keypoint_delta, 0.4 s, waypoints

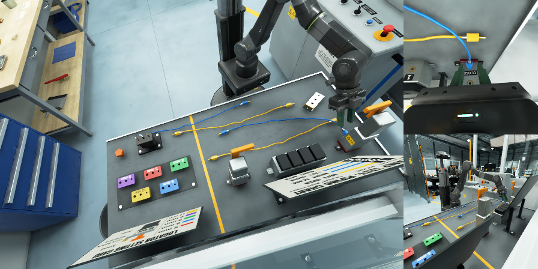R 454 720 374, 20 84 -50, 93 0 36, 31. Base. Camera 789, -15 88 45, 99 17 0

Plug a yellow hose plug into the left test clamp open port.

R476490497555500512533500546 B500500500
